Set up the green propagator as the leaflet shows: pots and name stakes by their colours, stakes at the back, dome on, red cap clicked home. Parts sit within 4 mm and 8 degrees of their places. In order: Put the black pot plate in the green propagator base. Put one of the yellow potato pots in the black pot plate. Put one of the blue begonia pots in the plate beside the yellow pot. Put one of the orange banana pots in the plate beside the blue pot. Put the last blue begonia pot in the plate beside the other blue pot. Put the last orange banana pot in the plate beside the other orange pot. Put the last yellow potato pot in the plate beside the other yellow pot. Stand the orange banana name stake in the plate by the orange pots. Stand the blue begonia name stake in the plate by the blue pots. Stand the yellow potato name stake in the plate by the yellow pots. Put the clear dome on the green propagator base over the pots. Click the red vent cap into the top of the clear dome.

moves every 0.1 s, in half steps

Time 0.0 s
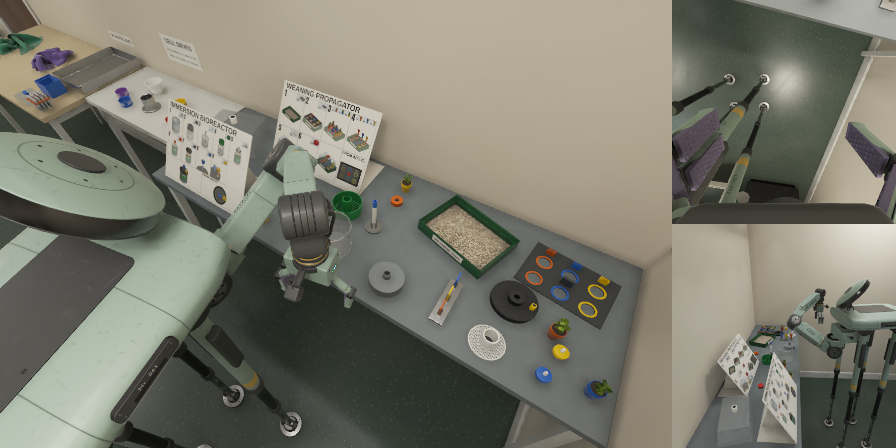C551 R481660337500600500593500463120e460641414

hold
R500494500
R500480500e500482500
R500464500e500464500
R500456500e500456500
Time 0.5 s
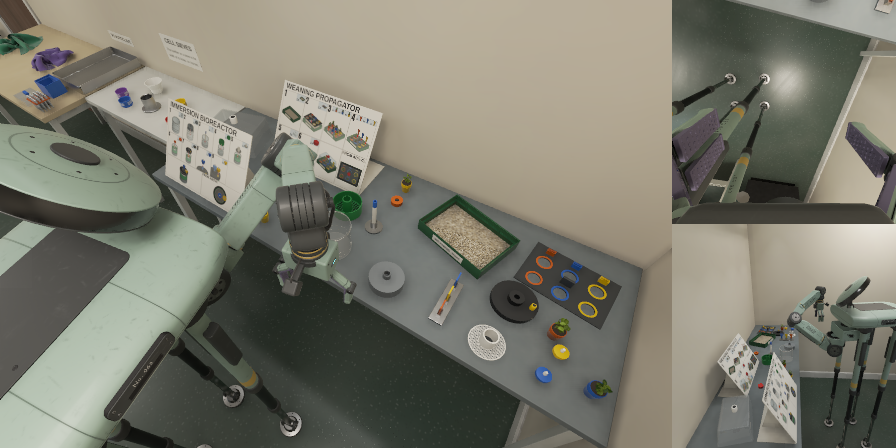C551 R481654337500600500593500463120e460637414

R500462500e500460500
R500472500e501468502
hold
hold
hold
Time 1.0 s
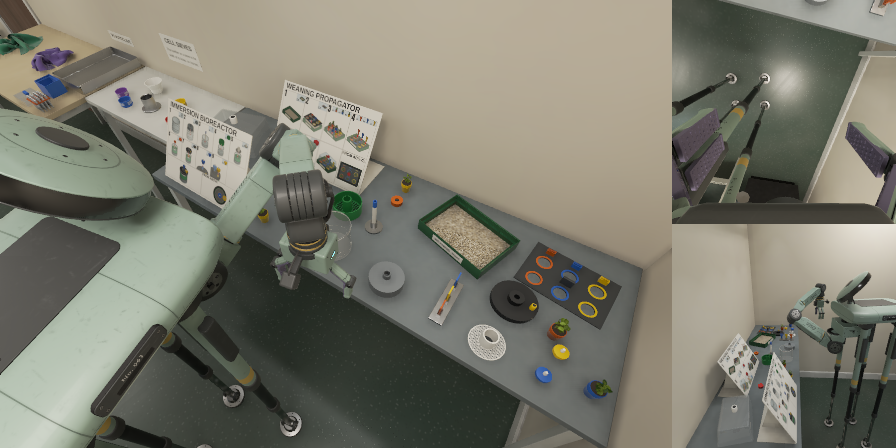C551 R481650337500600500593500463120e460630414

hold
hold
R500502500500500500460
R500506500500500500460
R500504500500500500460
R500502500500500500460
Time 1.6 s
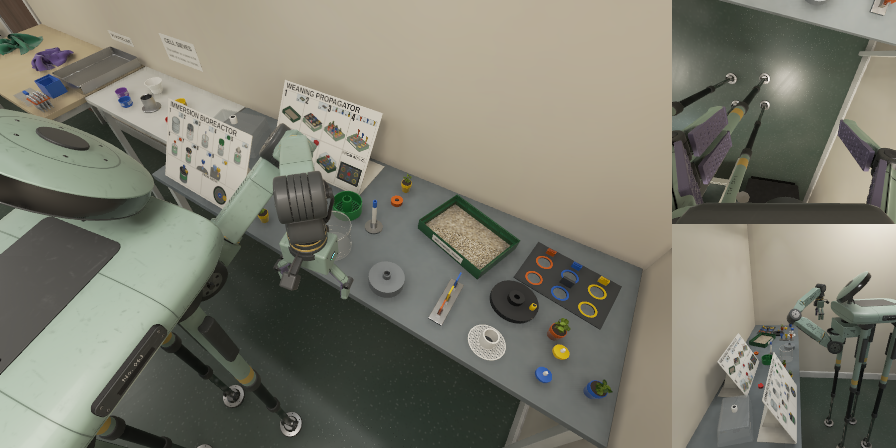C551 R481650337500600500593500463104e460631414

R500500500500500500460
R500500500500500500460
R500500500500500500460
R500500500500500500460
R500500500500500500460
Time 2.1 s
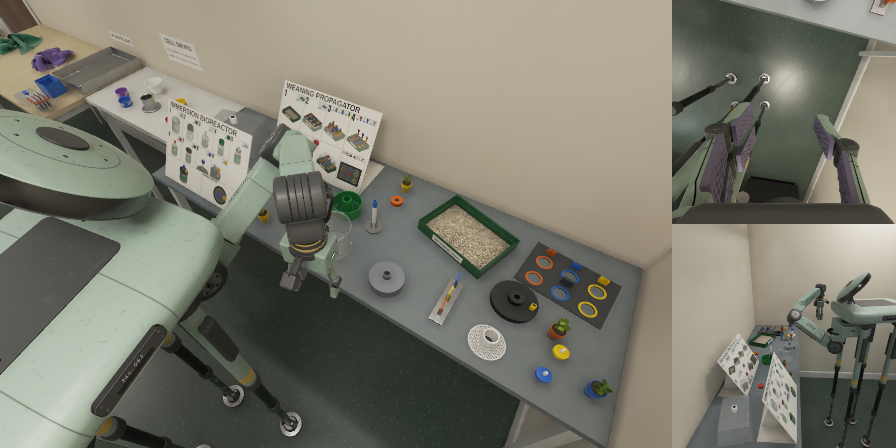C551 R481650337500600500593500463059e460631414

R500500500500500500467
hold
hold
hold
B500499500
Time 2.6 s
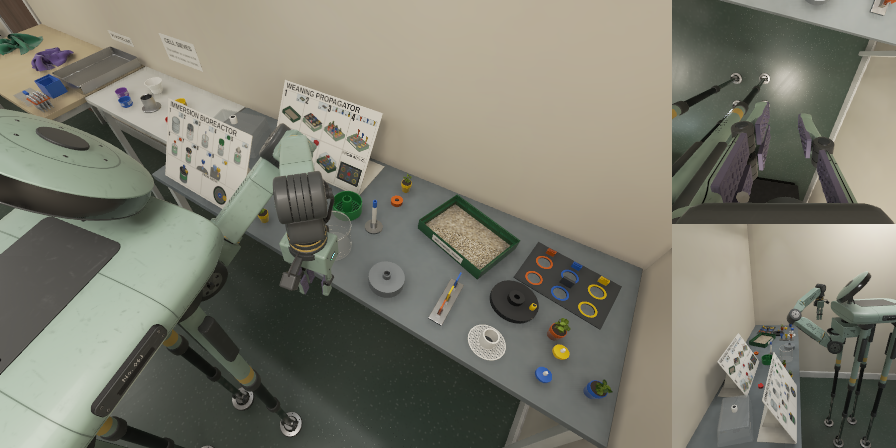C551 R481650337500600500593500463030e460631414

B500496499
B500491497
B501486495
B501482494
B501479494
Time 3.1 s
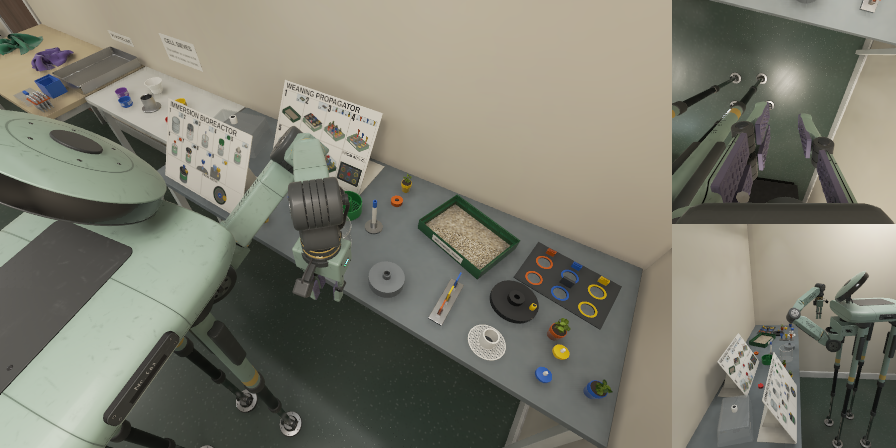C551 R488650333500600500592500461030e467631411

B501476493
B501471491
B501468490
B501464489
B501462488
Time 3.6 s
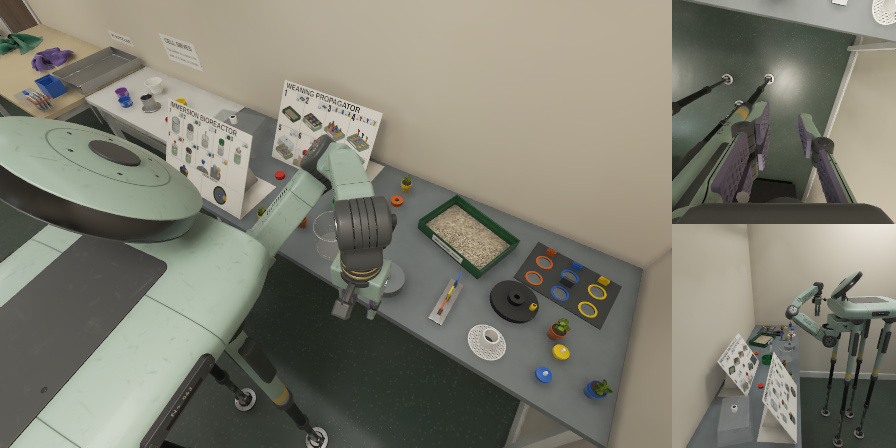C551 R504650323500600500591500458030e485631403

B501460487
B501460487
B501458487
B501457487
B502457486
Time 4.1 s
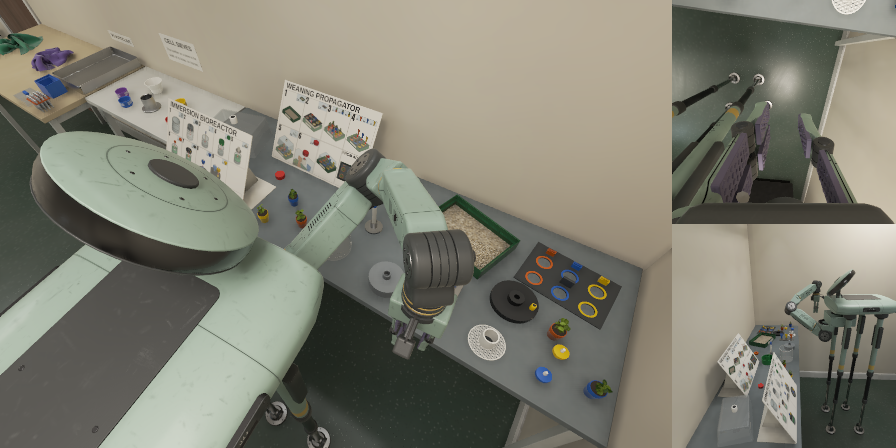C551 R526650309500600500589500453030e511631390

B502456486
B501456486
B501457487
B501460488
B501462488
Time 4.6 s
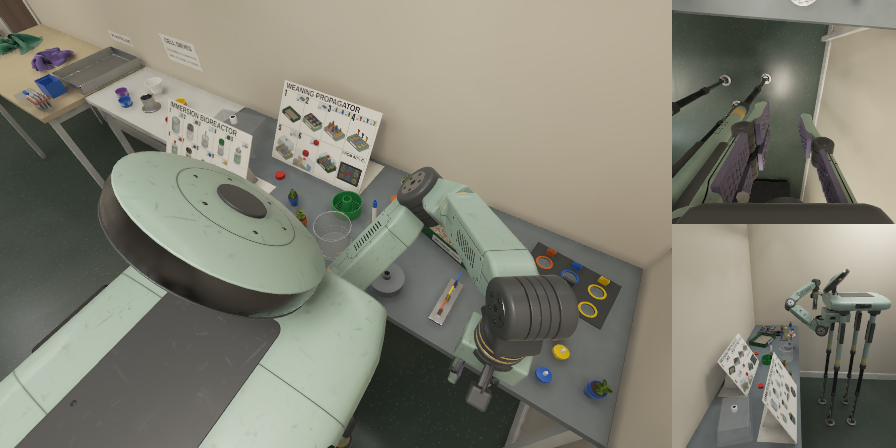C551 R548650293500600500586500449030e537631375

B501464488
B501466489
B501468490
B501471491
B501475492
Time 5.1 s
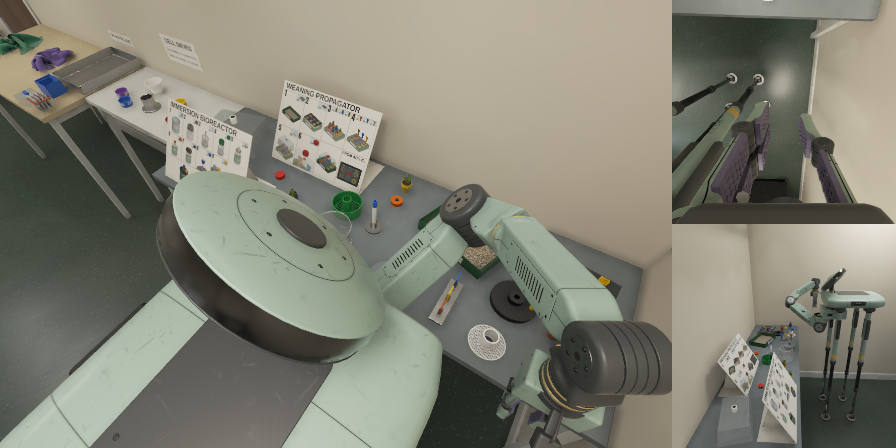C551 R564650281500600500584500446030e556631362

B501480494
B501483495
B501488496
B500492497
B500496499
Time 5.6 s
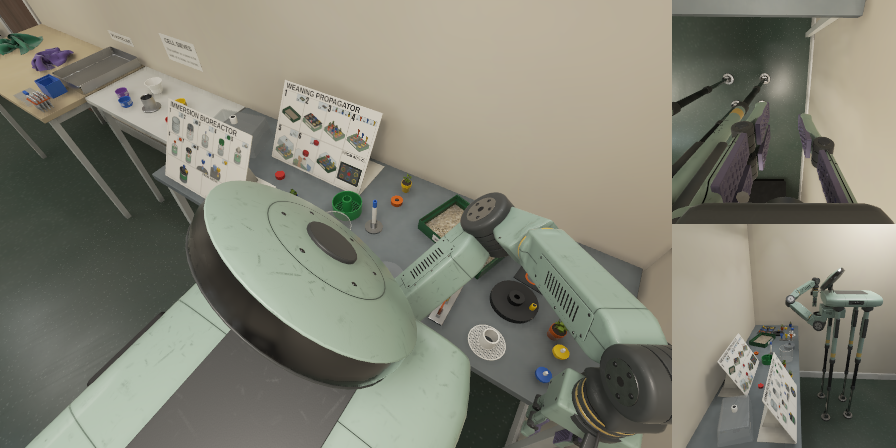C551 R570650276500600500583500444030e565631356

hold
hold
hold
hold
R515510519500498500500
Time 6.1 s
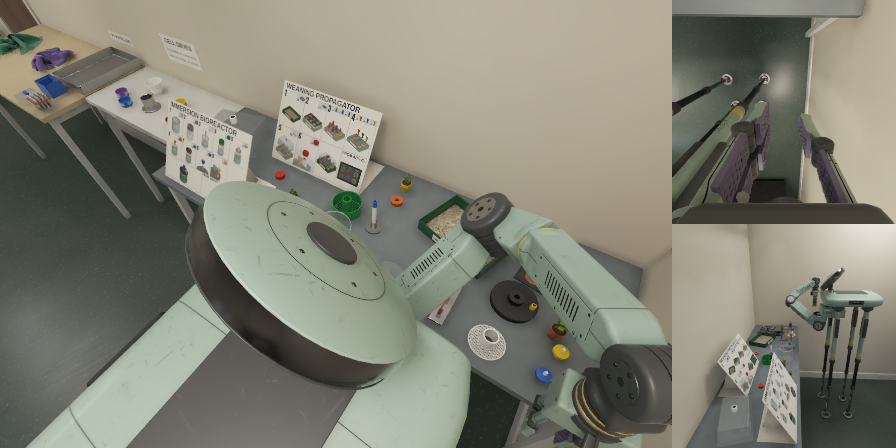C551 R570651276500600500583500445030e565631356

R532522541500496500500
R546534560500486500500
R556540573500478500500e469528564
R560542578500472500500e451514568
R562544581500466500500e455518563
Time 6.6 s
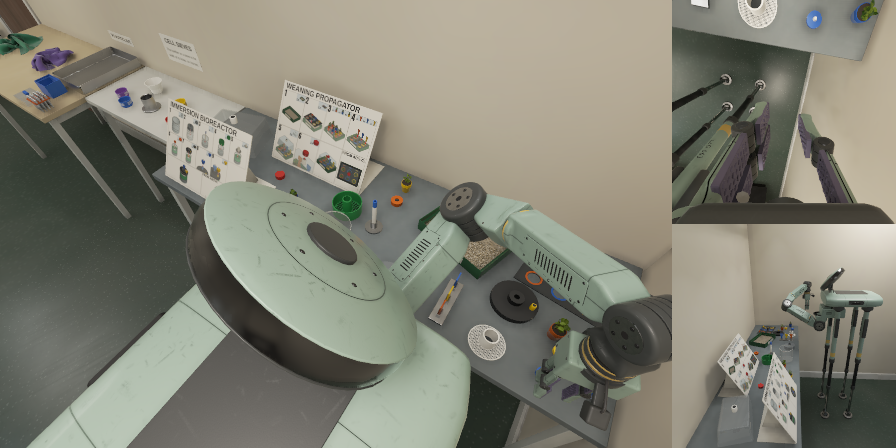C551 R584661294500600500592500461030e559638370

R561544579500464500500e463522551
R561544579502464499500e451504545
R561542579502464499500e452500539
R561542579502466499500e467512533
R564544580502466499500
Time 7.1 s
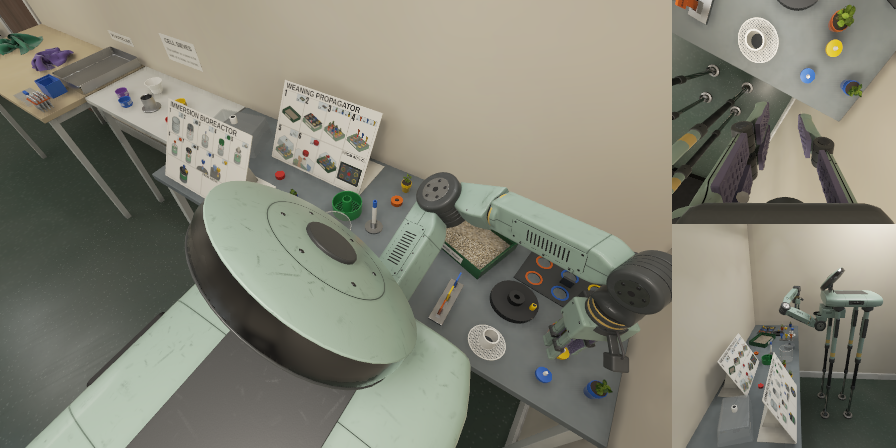C551 R601673316499600500600501493030e549641382

R562544581502464499500
R562544581500464497500
R564544580500464497500
R562544578502464499500
R564544580502464499500
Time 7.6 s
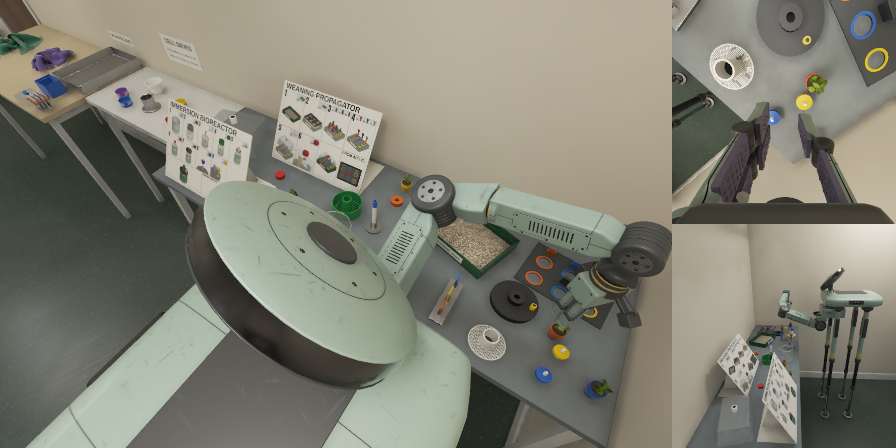C551 R618685338499600500596501527030e546648387

R564544580502464499500
R565544581500464497500
R564544580500464497500
R562542578502464499500
R564544580502464499500
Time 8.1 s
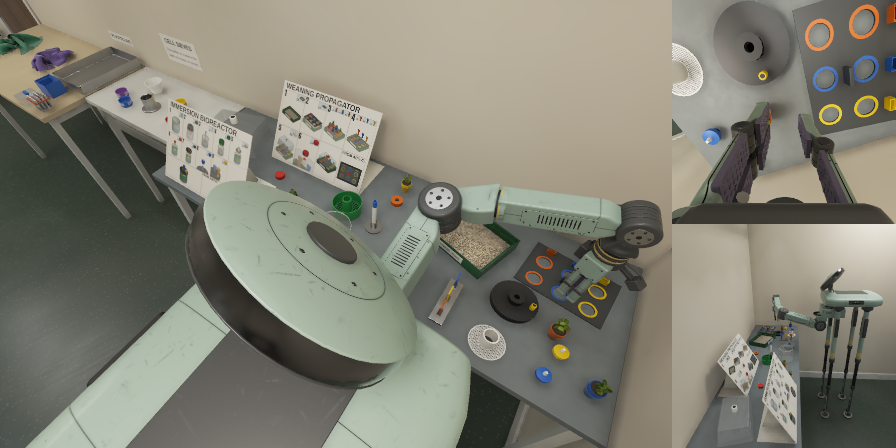C551 R634697360499600500582501557030e549653387

R564544577502466499500
R563542575502470499500
R559538571500476497500
R545530556500486497500
R532522538
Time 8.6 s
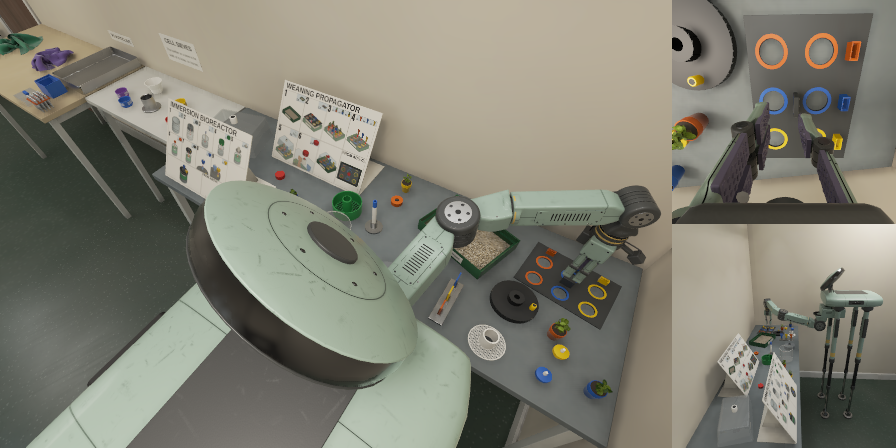C551 R648707379499600499568501574030e559659381

R519510518
R508502504502500499500
hold
hold
R500500497
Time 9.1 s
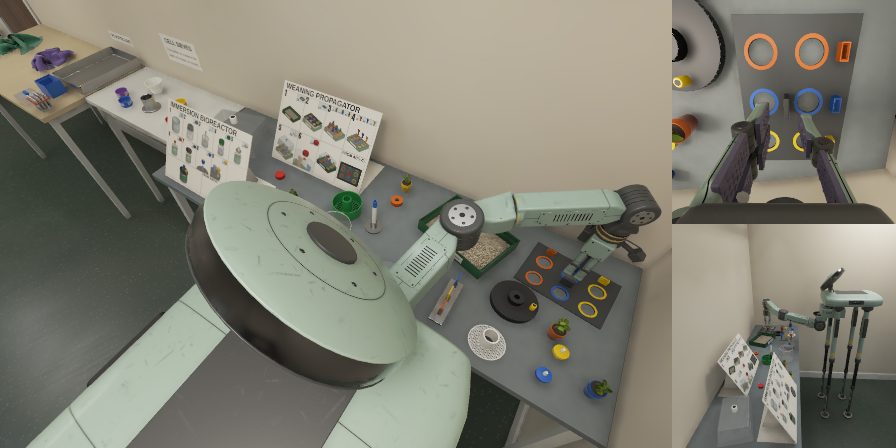C551 R650708381500600500568500574030e561660379

hold
R504506499
R510520497500498500500
R512536496
R506544498
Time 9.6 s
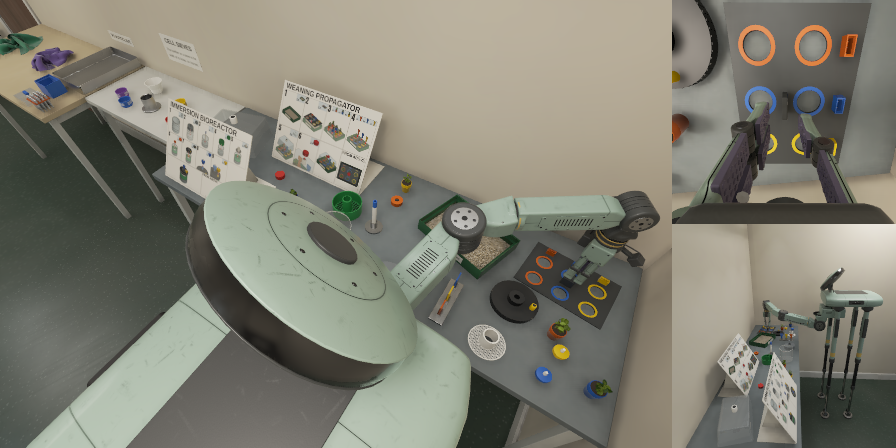C551 R652714380500600500567500574030e562662379

R501550502
R500558500
R500554500
R500540500
R500524500
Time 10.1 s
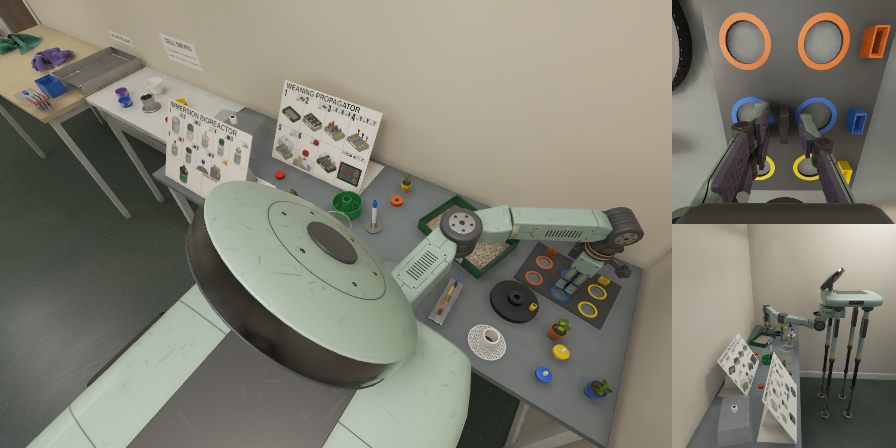C551 R652726380500600500567500574030e562669380

R500510500
hold
hold
R500500500499498498470
hold
R500500500500500500500
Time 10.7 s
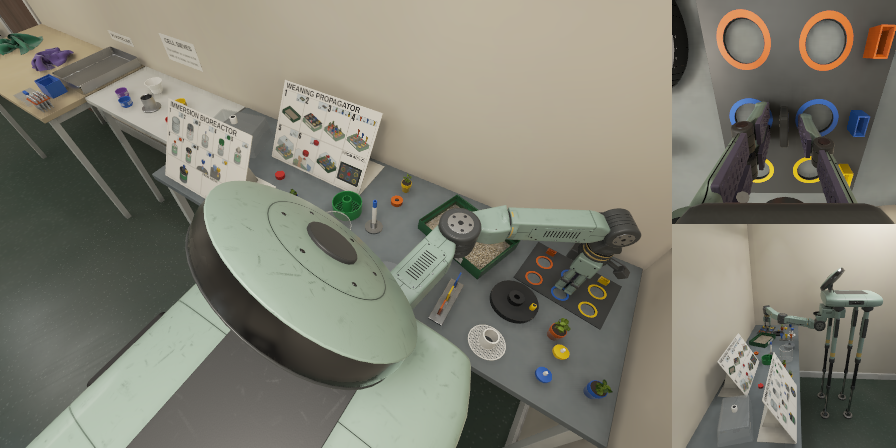C551 R652727380500600500566500575030e561670381

hold
hold
hold
hold
hold
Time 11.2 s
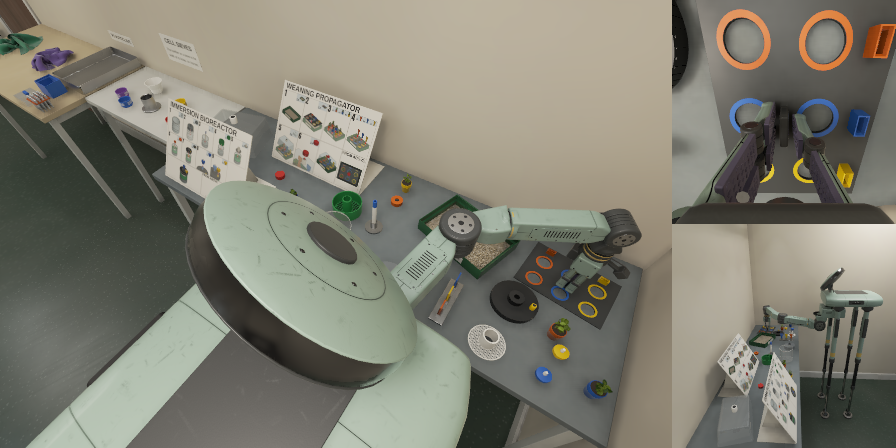C551 R652727380500600500567500575014e561670381

hold
hold
hold
hold
R500486500
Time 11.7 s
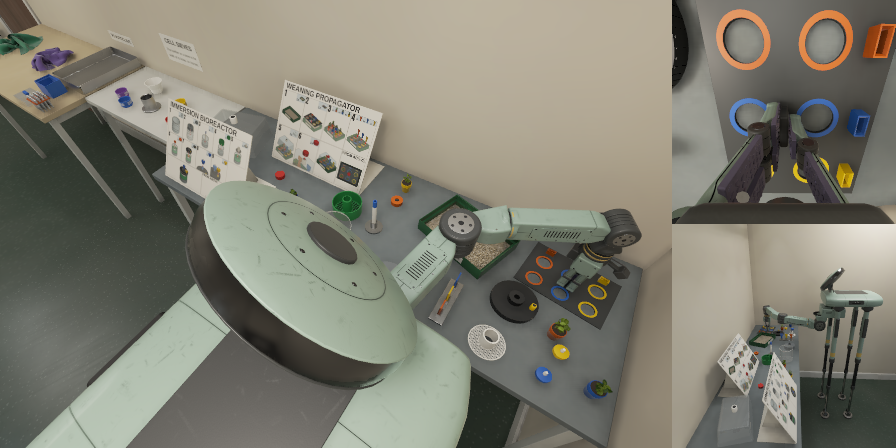C551 R652727380500600500567500575008e561670381

R500462500
R498434501
R497410502
R481412515500504500500
R456432534500506500500
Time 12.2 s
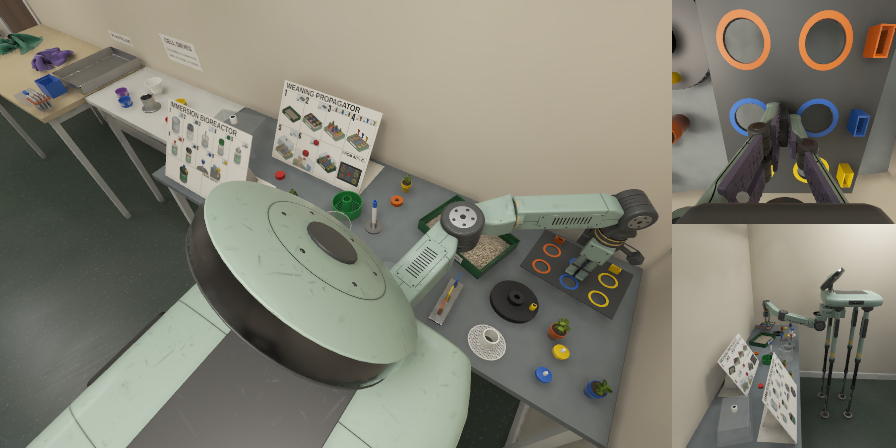C551 R650710381500600500567500574008e561661380

R433458554500508500500
R422482562500510500500
R416496567500510500500
R416500565498510501500
R416500565500510503500
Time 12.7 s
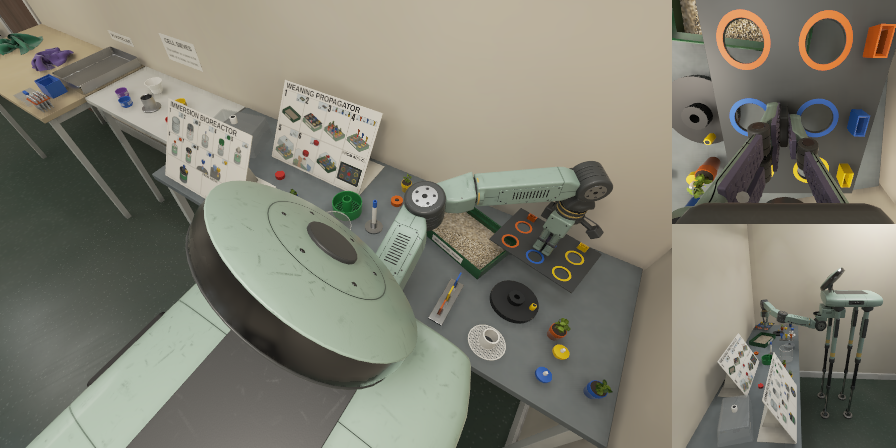C551 R629704398501600500574499568008e540658394

R418500563501510502500e426506534
R419500562500510500500e423512531
R423502561500508500500
R436508552500506500500
R456516534
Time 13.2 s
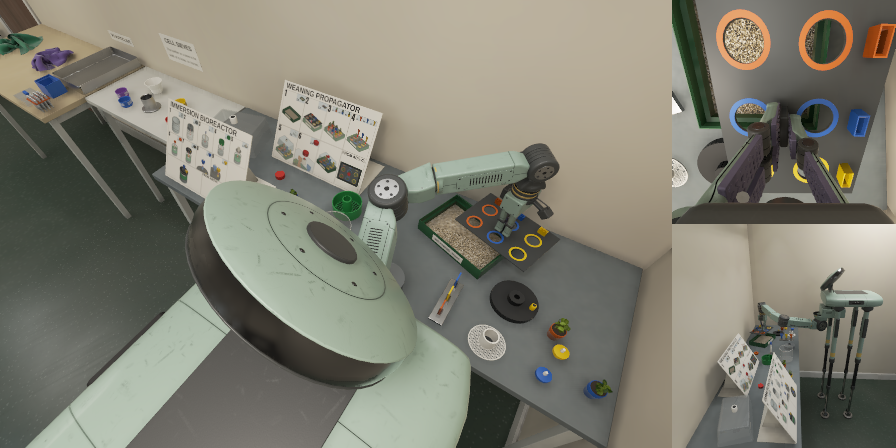C551 R609705414501600500579499561008e520660401

R475516519500502503500
R490508507
R498500501
hold
hold
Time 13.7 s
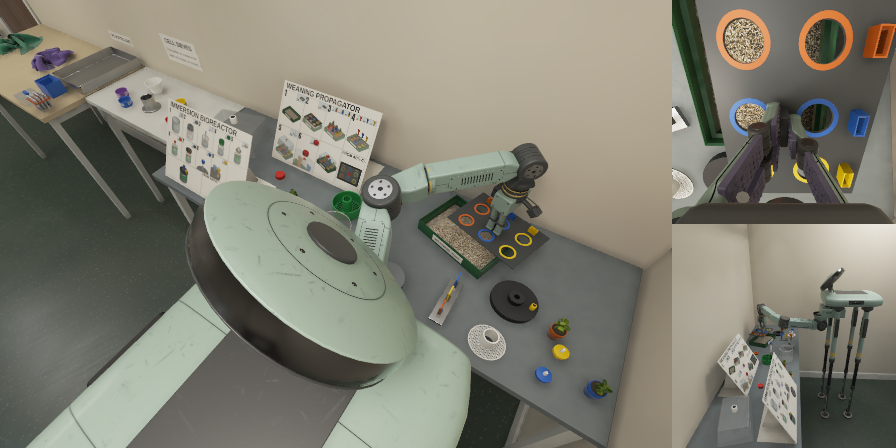C551 R605708416500600500580500561008e517661402

R479504506
R457508513502500499500
R441510518500498497500
R437514516
R439518516
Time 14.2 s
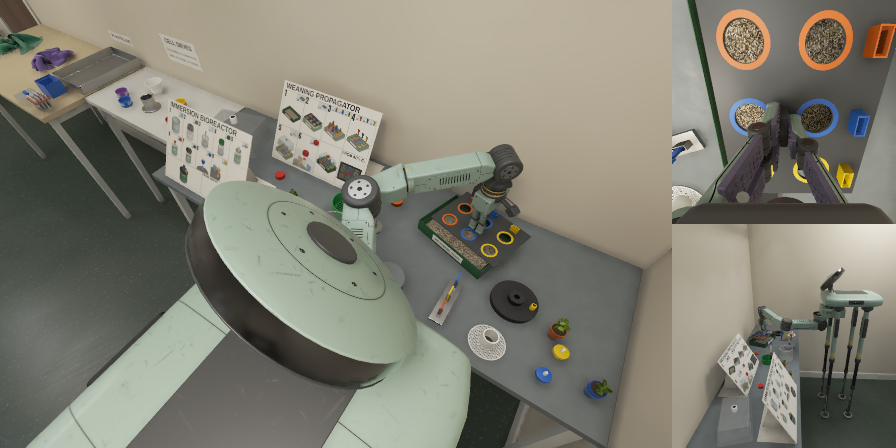C551 R592711420501600500579499561008e505663404

R451520515
R472520509
R491522502
R500524500
R500522500
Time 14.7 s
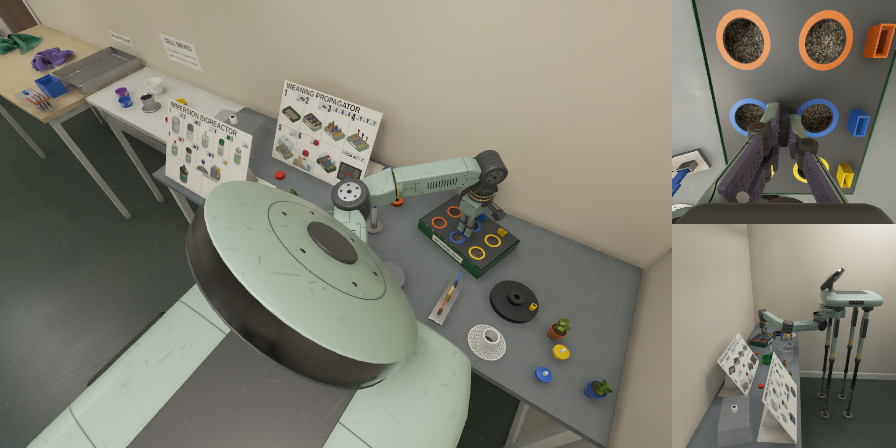C551 R587717421501600500579499561008e498666404

R500520500
R500520500
R500512500
hold
hold
R500500500500500500516
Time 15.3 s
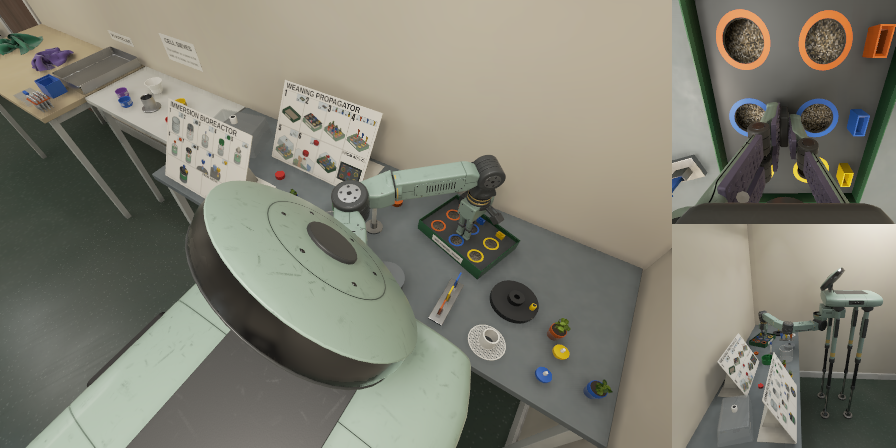C551 R587720421501600500579499561008e498668405

hold
hold
hold
hold
hold
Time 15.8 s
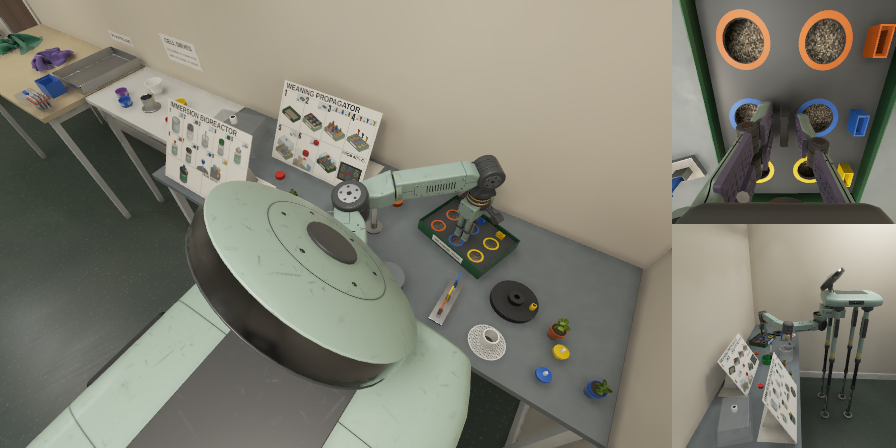C551 R587720421501600500579499561024e498668405

R500492500
R500478500
R494460499500500500532
R486446498500498500500
R466440496500494500500
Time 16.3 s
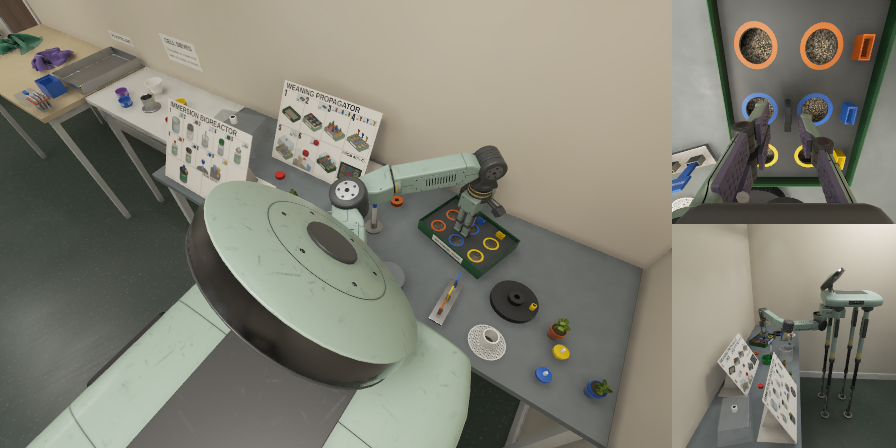C551 R585711421501600500578499562034e497664404

R435438492500488500500
R411448490500480500500
R397458488500474500500e401454473
R393472486498470501500e396454464
R391480486498468501500
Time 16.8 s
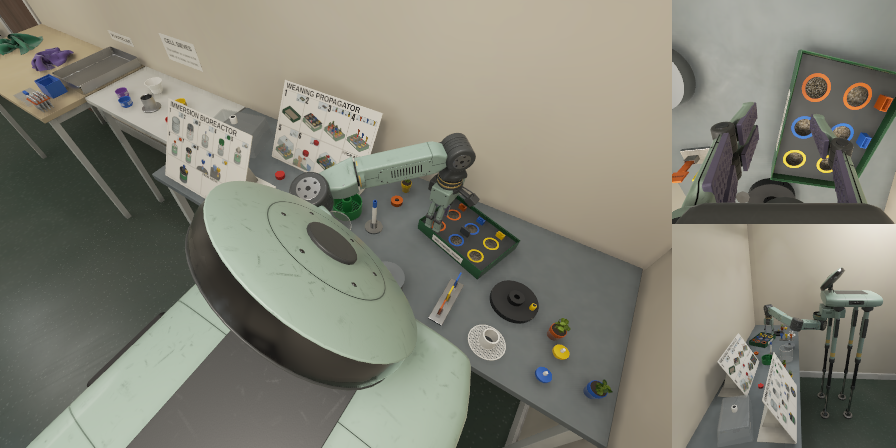C551 R559699418501600501563498578056e475654398

R392486487498468501500
R389488487498468501500
R387488488498468501500
R389488490498468501500
R391492490498468501500
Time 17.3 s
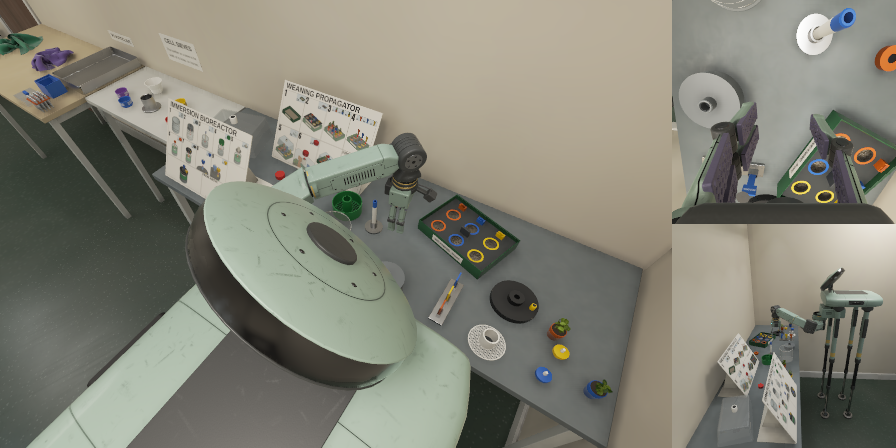C551 R530696415501600501537498593056e448652384

R388492492498468501500
R391492496498470501500
R387494501498468501500
R389498507498468501500e444478417
R389500517498468501500e455472421
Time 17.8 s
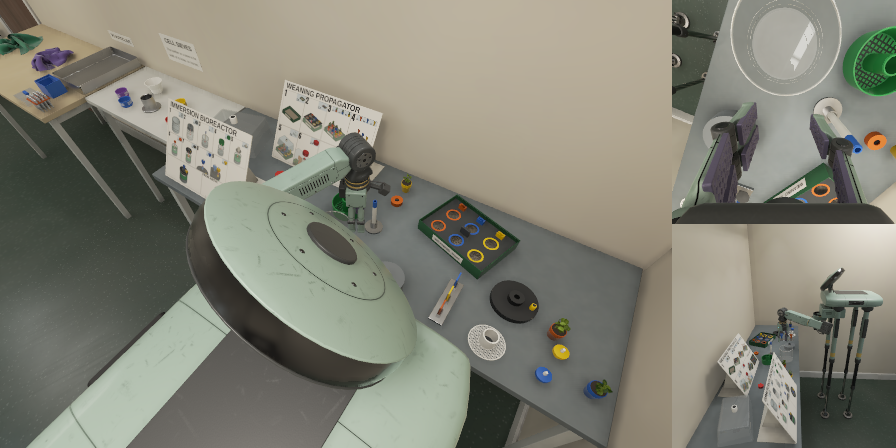C551 R500694415501600501508499600056e429652364

R392502527500468500500
R393506534500468500500
R395508538500468503500
R398506541500468503500
R400508544500470500500
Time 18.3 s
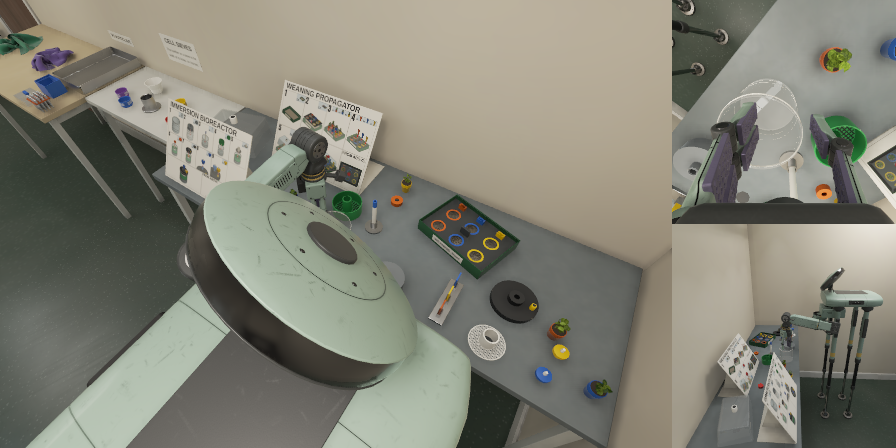C551 R471695424501600500478500598056e421652351

R399508545501470502500
R397510546501468502500
R401510546501468502500
R401512546501470502500
R403512547501470502500
